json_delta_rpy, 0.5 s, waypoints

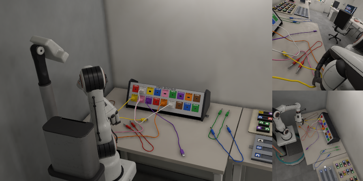R 368 100 68, 27 -2 -96, -48 -87 -12, 0, tips 25 56 155, 27 74 157, 9 64 89, -14 61 80, -31 59 72. Base. Camera -1021 -693 1178, 79 36 -50, 38 -92 -7

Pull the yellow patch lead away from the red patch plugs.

{"arm": {"position": {"x": 16.8, "y": 69.6, "z": 71.3}, "rotation": {"roll": 7.2, "pitch": -2.8, "yaw": 5.3}, "thumb": {"thumb_x": 0.3, "thumb_y": 10.4, "thumb_z": -5.3}, "index": {"index_x": 1.7, "index_y": -10.7, "index_z": -6.3}, "middle": {"middle_x": -0.1, "middle_y": -0.7, "middle_z": 0.7}, "ring": {"ring_x": -0.5, "ring_y": -0.1, "ring_z": -0.2}, "little": {"little_x": 0.8, "little_y": -0.3, "little_z": 0.7}}, "base": {"forward": -0.5, "left": 0.0, "turn_left": 0.0}}
